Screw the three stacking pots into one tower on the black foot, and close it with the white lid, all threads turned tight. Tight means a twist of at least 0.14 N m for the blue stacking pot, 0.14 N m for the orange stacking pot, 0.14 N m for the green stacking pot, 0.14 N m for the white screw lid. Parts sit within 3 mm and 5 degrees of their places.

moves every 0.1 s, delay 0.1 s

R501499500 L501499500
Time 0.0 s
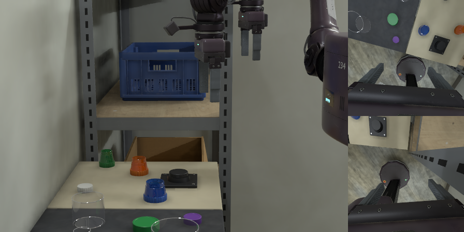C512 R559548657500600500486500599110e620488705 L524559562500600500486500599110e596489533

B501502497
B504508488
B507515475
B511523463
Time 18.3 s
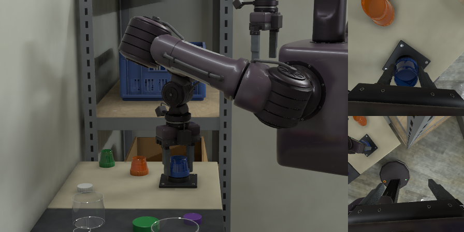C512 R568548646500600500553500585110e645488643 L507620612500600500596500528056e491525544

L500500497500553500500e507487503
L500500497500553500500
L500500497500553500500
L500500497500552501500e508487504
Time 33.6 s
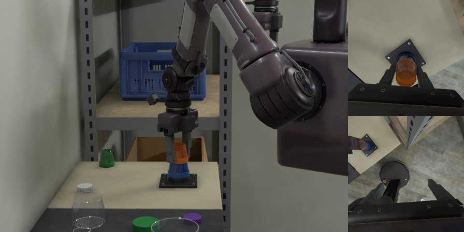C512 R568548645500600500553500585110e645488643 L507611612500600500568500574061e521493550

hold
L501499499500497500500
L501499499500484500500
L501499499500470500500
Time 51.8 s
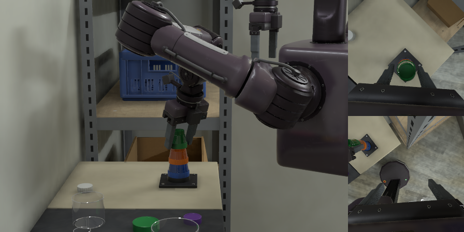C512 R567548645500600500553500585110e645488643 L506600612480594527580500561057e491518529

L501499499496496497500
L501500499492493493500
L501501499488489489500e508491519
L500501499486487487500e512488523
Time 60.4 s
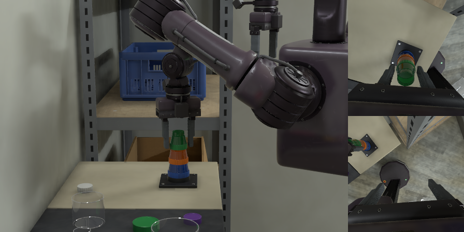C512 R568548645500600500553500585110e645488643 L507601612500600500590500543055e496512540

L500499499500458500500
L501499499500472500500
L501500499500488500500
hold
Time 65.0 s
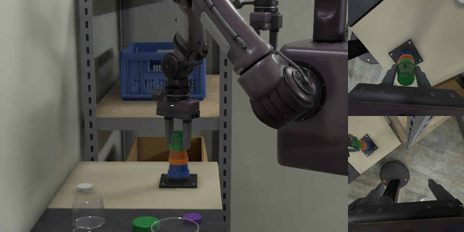C512 R568548645500600500553500585110e645488643 L507602612500600500437500578044e514495543

L500500498500553500500
L500500498500552500500
L500500498500551500500
L500500498500548500500
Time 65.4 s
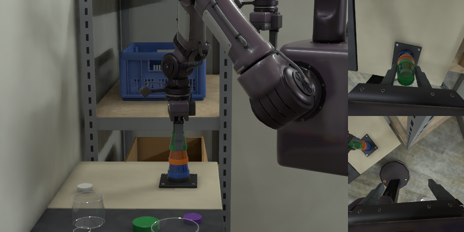C512 R567548645500600500553500585110e645488643 L507602612500600500512500599044e518492544

L500500498500543500500
L500500498500532500500
L500500498500520500500e514495506
L501500498500511500500
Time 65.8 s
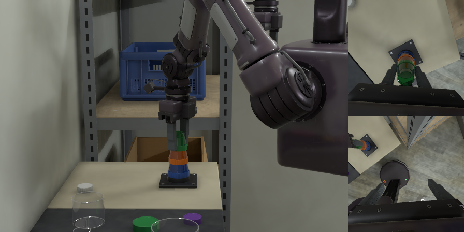C512 R567548646500600500553500585110e645488643 L507602612500600500562500579045e523490545

hold
hold
L501500497500502500521
hold
hold
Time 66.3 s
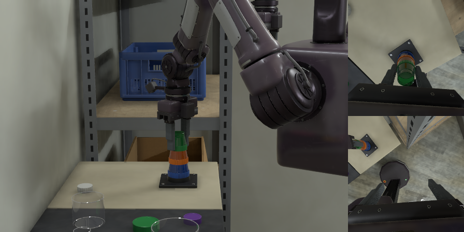C512 R567548646500600500553500585110e645488643 L507602612500600500566500575045e524489546

hold
hold
hold
L501498500500500500496
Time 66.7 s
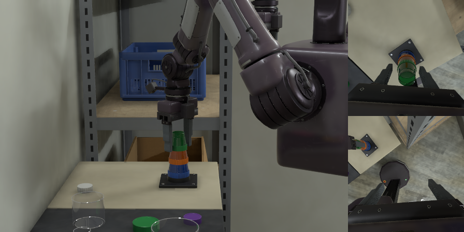C512 R567548645500600500553500585110e645488643 L507602611500600500567500574066e524489546

L501491500500497500500
L499481499500493500500
L493469497500487500500
L484464494500482500500
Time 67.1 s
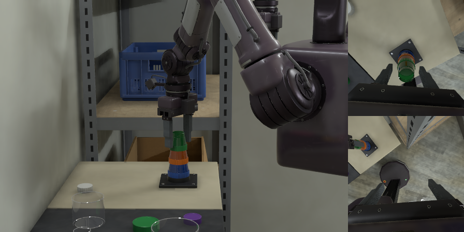C512 R567548646500600500553500585110e645488643 L506597612500600500561500579062e526487542

L468481489500479499500
L452503485500478499500
L445518484500478500500e470517501
L445522485500478501500e462524499
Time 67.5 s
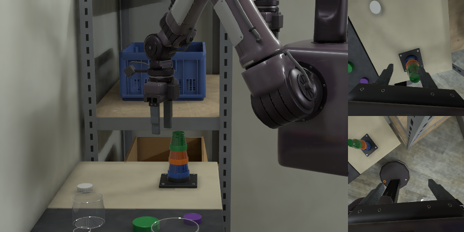C512 R568548645500600500553500585110e645488643 L490591607501600500533500595062e518490539

L448524484500478500500e461529497
L450525484500478500500e464532498
L451526485500478501500e467533501
L452528486500478501500e471534503
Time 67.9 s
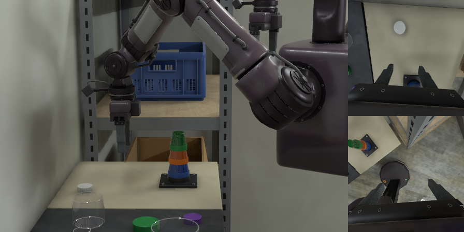C512 R567548645500600500553500585110e645488643 L466602601501600500499500600062e502504538

L457527487500478501500e477533505
L464525489500480501500e482530505
L476518493500485501500e488523505
L488512496500491501500e492516503
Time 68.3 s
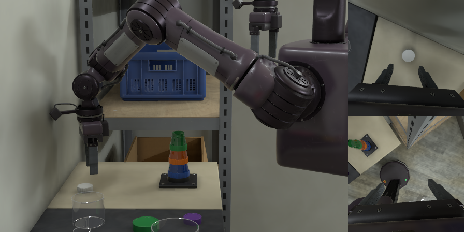C512 R567548645500600500553500585110e645488643 L448614596501600500468500595062e494516539

L496505498500496501500e495510502
Le498505502
hold
hold
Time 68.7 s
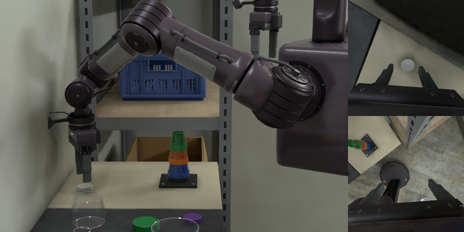C512 R567548645500600500553500585110e645488643 L446616595500600500462500593062e493518539

hold
hold
L502499500
hold
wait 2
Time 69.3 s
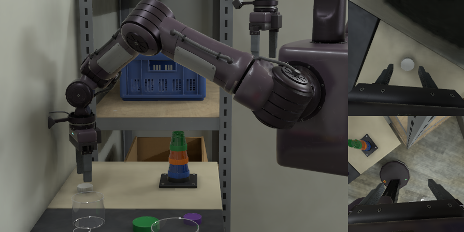C512 R567548645500600500553500585110e645488643 L446616596500600500462500593062e493518539

L500506502
L500512503
L501516502
L501517501
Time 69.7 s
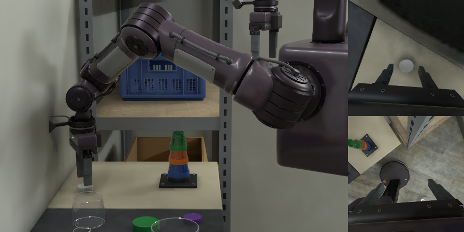C512 R567548645500600500553500585110e645488643 L446621597500600500462500593062e492521541

L501513500
L501508499
hold
hold
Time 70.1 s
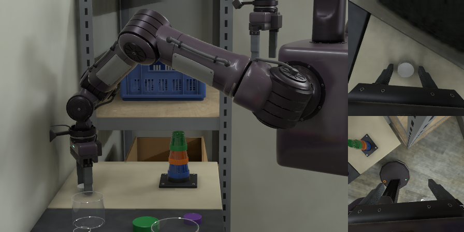C512 R567548645500600500553500585110e645488643 L446625597500600500463500593062e491523542

L501499499500499500467
hold
hold
hold
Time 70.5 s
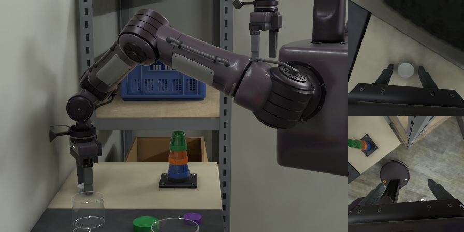C512 R567548645500600500553500585110e645488643 L446625597500600500462500592049e491523542

hold
hold
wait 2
L502496500500488500500e496508496
L505491501500473500500e493512492
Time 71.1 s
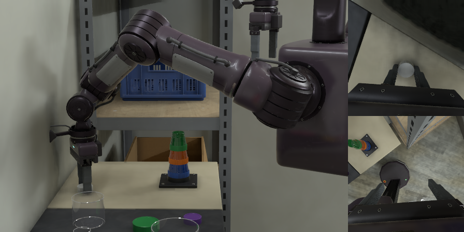C512 R567548645500600500553500585110e645488643 L446625597500600500459500591039e490524541

L511486501500459500500e494509490
L517482503500449500500
L521480504500447500500
L522481505500448500500e499498495
